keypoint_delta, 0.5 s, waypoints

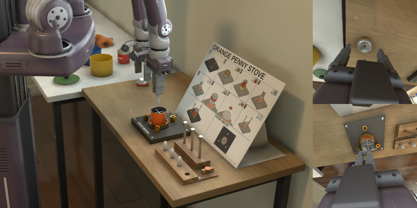R 16 727 1601, -1 100 -1, 43 -1 -90, 12. L -45 826 1981, 0 100 0, 44 0 -90, 80. Base. Camera 877, 1 44 90, 100 -1 0

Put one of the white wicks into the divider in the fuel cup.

R500510501502500497498501505 L500500500501499500501499500 B500500500
